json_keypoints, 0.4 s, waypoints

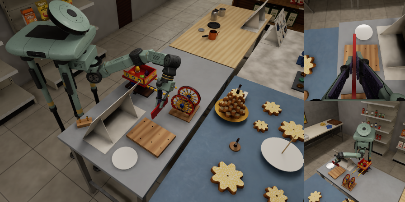R 743 -332 277, -17 -48 -86, -89 45 -7, 7. Base. Camera 847 -1173 1140, -12 70 -70, 98 17 0
{"arm": {"points": [764.0, -274.2, 380.3, 755.2, -337.8, 278.0, 731.3, -325.6, 276.0]}, "base": [0.0, 0.0, 0.000]}

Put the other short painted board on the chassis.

{"arm": {"points": [764.5, -274.3, 380.3, 752.8, -336.4, 277.8, 735.0, -327.3, 276.3]}, "base": [-25.9, 59.3, 0.003]}
